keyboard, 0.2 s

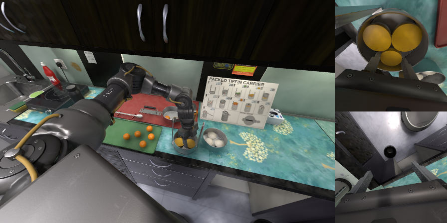R 605 330 -108, 0 100 0, -84 0 54, 110. L 126 605 374, 18 96 -21, 75 0 66, 57. Base. Head 33 44. Camera 657, 0 69 72, 100 0 0

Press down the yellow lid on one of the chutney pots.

L> z15
